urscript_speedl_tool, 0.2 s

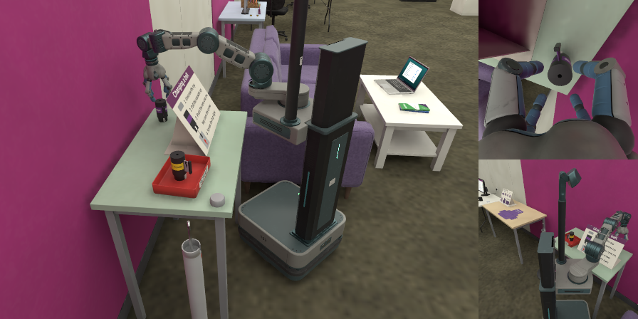R -398 687 1586, 6 100 8, -89 2 45, 79, tips 0 -49 158, 49 0 158, 0 49 158, -49 0 158. Base. Camera 833, 0 56 83, 100 0 0

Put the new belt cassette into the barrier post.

speedl(in_tool([0.009, 0.003, 0.076, 0.03, -0.06, -0.07]), a=5)
rq_move(133)
set_thumb([0.000, -0.009, 0.002])
set_index([0.009, 0.000, 0.002])
set_middle([0.000, 0.009, 0.002])
set_ring([-0.012, 0.000, 0.003])
set_base([0.000, 0.000, 0.00])
